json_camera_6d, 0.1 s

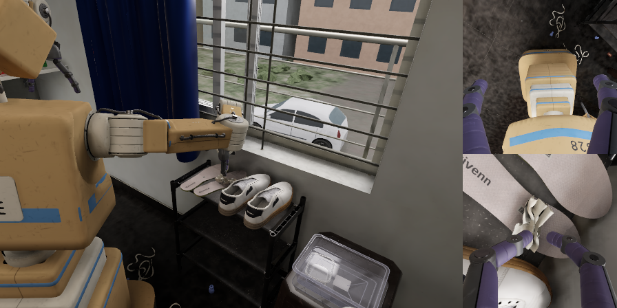R -26 70 1252, 0 74 68, 14 -67 73, 16, tips 0 -17 146, 0 16 147. L -591 -219 987, -3 88 48, 100 1 5, 126, tips 0 75 146, 0 -74 147. Base. Camera 1268, 3 -87 -48
{"right": {"position": [-0.026, 0.070, 1.252], "rotation": [-0.990, -0.095, 0.101, 0.138, -0.671, 0.728], "gripper": 0.016, "thumb": [0.000, -0.017, 0.146], "index": [0.000, 0.016, 0.147]}, "left": {"position": [-0.591, -0.219, 0.987], "rotation": [-0.041, -0.483, 0.875, 0.999, 0.009, 0.052], "gripper": 0.126, "thumb": [0.000, 0.075, 0.146], "index": [0.000, -0.074, 0.147]}, "base": [0.000, 0.000, 0.000]}

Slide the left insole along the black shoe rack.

{"right": {"position": [-0.042, 0.070, 1.236], "rotation": [-0.989, -0.132, 0.066, 0.144, -0.766, 0.626], "gripper": 0.016, "thumb": [0.000, -0.017, 0.146], "index": [0.000, 0.016, 0.147]}, "left": {"position": [-0.591, -0.218, 0.987], "rotation": [-0.041, -0.484, 0.874, 0.999, 0.009, 0.052], "gripper": 0.126, "thumb": [0.000, 0.075, 0.146], "index": [0.000, -0.074, 0.147]}, "base": [0.000, 0.000, 0.000]}
